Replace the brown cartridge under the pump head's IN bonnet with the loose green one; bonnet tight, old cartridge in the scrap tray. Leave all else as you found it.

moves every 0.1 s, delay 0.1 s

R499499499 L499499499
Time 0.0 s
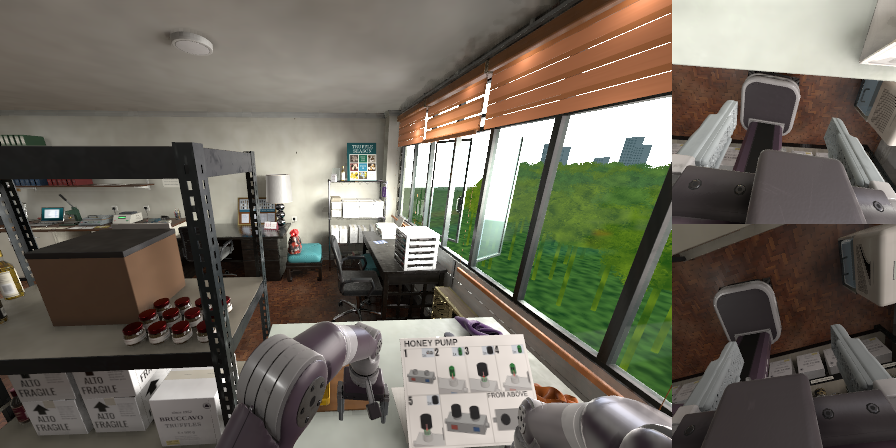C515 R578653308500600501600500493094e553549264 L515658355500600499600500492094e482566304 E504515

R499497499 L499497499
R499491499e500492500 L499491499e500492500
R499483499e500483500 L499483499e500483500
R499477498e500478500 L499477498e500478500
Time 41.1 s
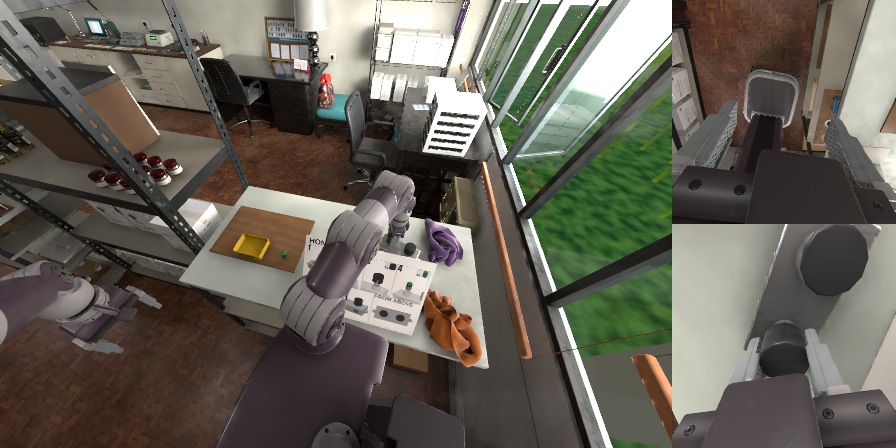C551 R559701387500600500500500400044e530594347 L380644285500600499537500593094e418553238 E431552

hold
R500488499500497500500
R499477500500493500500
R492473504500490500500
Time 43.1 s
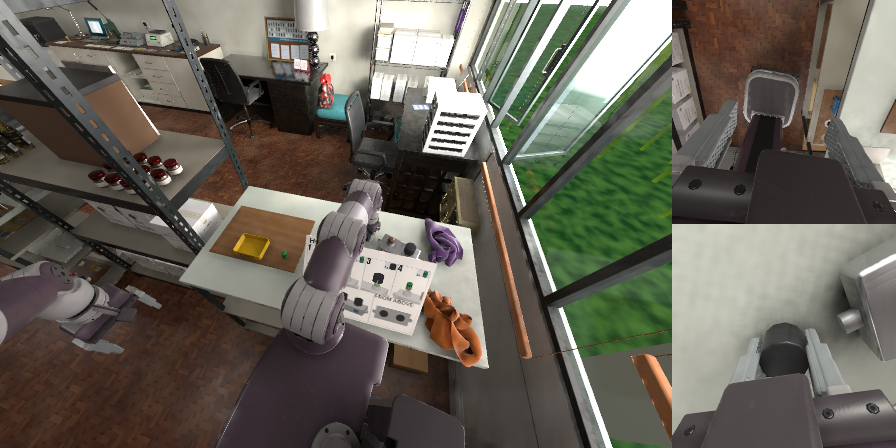C551 R535716402500600501561500421044e516608358 L380645285501600499537500593094e418553238 E431552

R500500499500500500518
hold
hold
R501499499
R501497499
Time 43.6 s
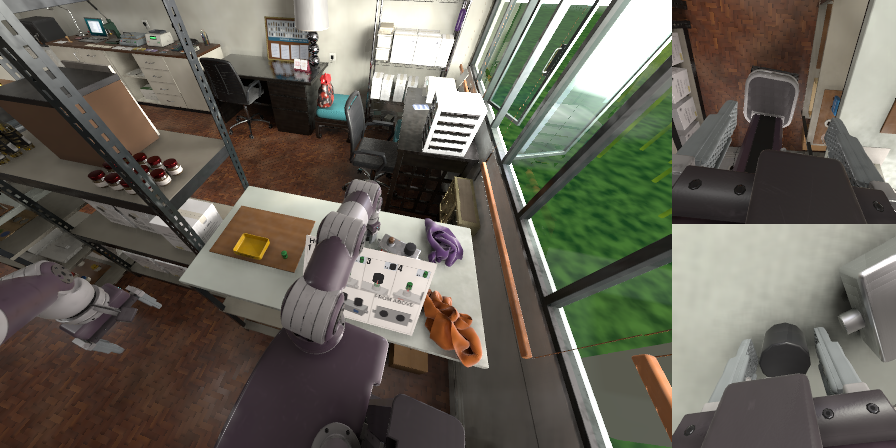C551 R535716402500600500561500421062e516609357 L380645285501600499537500593094e418553238 E431552

R500486499500498500500
R500473499500496500500
R501462499500494500500
R503457497500492501484
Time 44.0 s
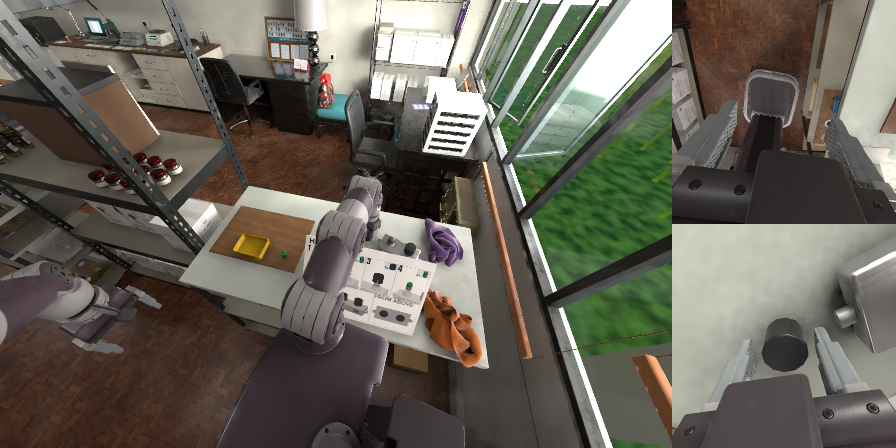C551 R535709402501600501564500423062e516600356 L380645285501600499537500593094e418553238 E431552

R512459490499491501500
R524465483499490500500
R534479478499490500500
R538492475499491500500
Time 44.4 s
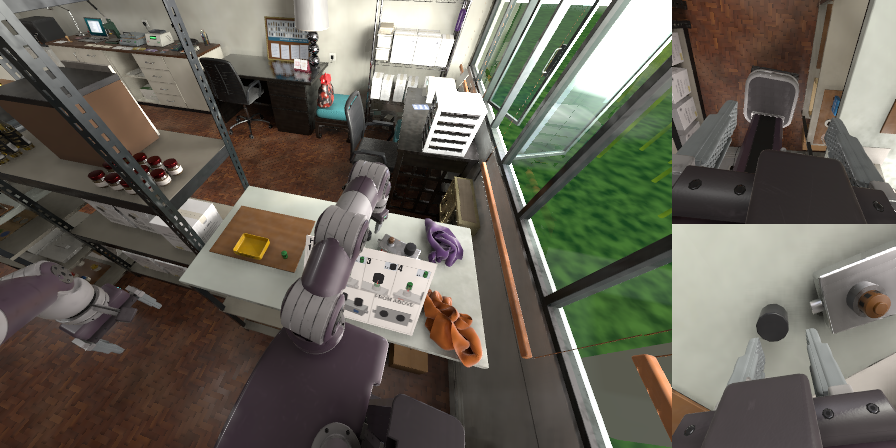C551 R542693398501600501574500433046e520588351 L380645285501600499537500593094e418553238 E431552

R536498476500493500500
R530499480500494500500
R522499485499496500500
R515499489499497500500
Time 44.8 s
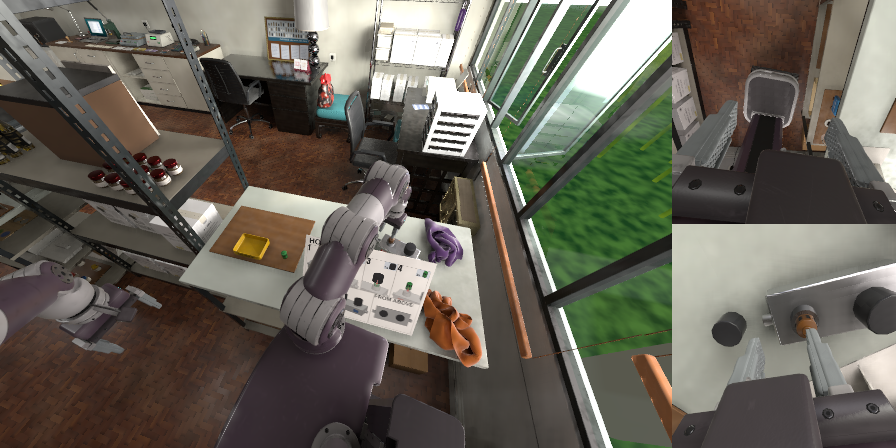C551 R556692389500600500581500441046e528588346 L379644285500600499537500593094e418553238 E431552

R507499494
R502499497
hold
hold
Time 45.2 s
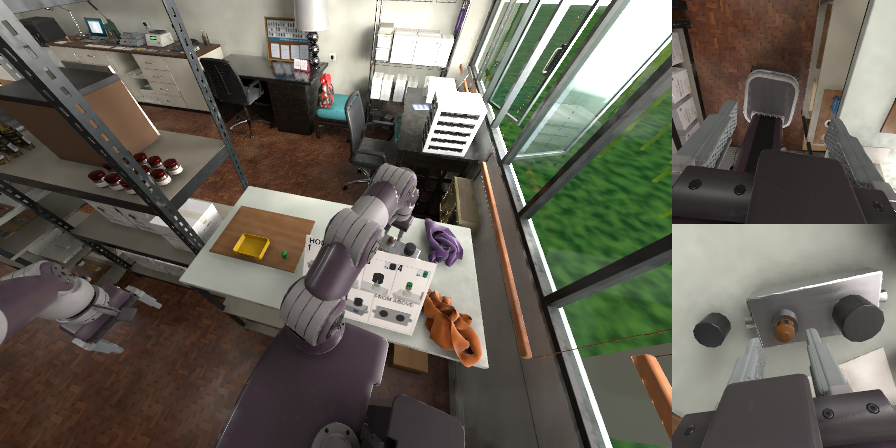C551 R559692387500600500582500443046e529588346 L380644285501600499537500593094e418553238 E431552

R500509499
R500519499
R500520499
R500515499
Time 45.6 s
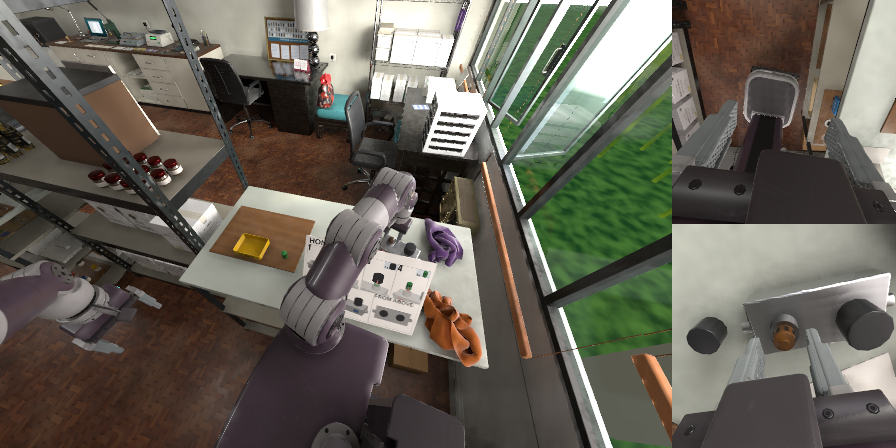C551 R559699387500600499582500443046e530593347 L380644285501600499537500593094e418553238 E431552

R500508499
hold
hold
hold
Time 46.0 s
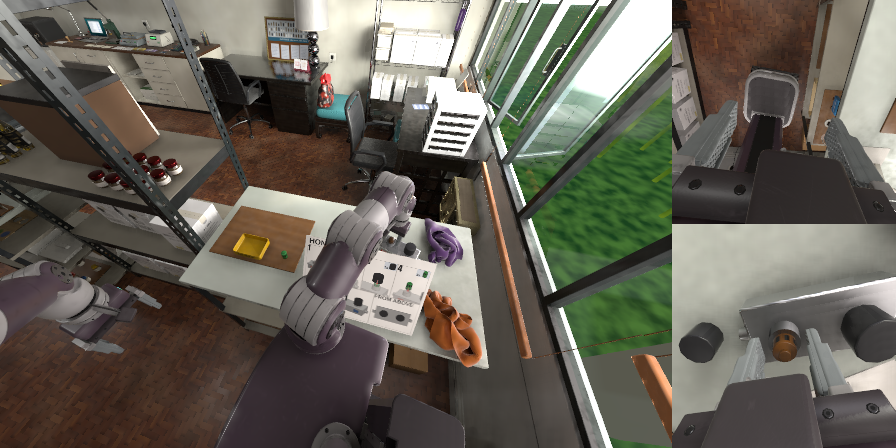C551 R559701387500600500582500443046e530595347 L380644285501600499537500593094e418553238 E431552

R499499499501500500460
R499499499501500500460
R500499499500500500460
R500499499500500500490
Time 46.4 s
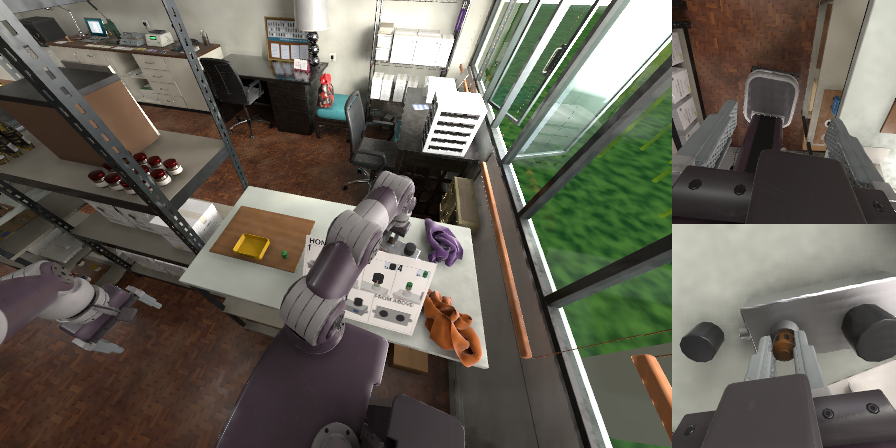C551 R559701387500600500582500443022e530594347 L380644285500600499537500593094e418553238 E431552

R500497499500500500490
R500488499500499500490
R498478499500497500500
R490473502500495500500
